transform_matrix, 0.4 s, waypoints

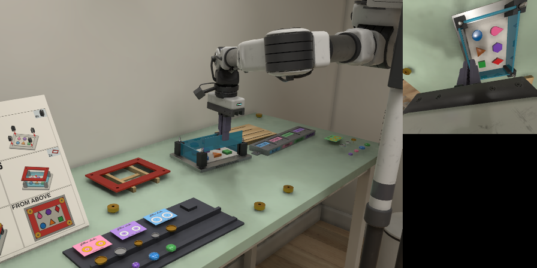R 575 174 88, 0 0 -100, 98 -17 0, 3. Base. Camera -189 1127 499, 63 -71 -32, -74 -67 3
matrix: 0.173 0.985 -0.002 0.575 0.985 -0.173 0.005 0.174 0.004 -0.002 -1.000 0.088; gripper: 0.003
base: 0.000 0.000 0.000

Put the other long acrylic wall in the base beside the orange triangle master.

matrix: 0.172 0.985 -0.001 0.575 0.985 -0.172 0.005 0.174 0.005 -0.002 -1.000 0.080; gripper: 0.000
